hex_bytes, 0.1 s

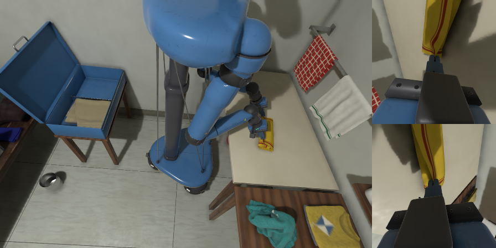R 540 875 566, 61 78 -16, 76 -63 -19, 2. L 583 874 738, 61 78 -15, -76 62 19, 2. Base. Camera 1215, 8 81 58, 99 -10 0

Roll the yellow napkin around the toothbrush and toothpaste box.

8027FB808800800800F3080B80B7FF81C7F480BFDA800800800
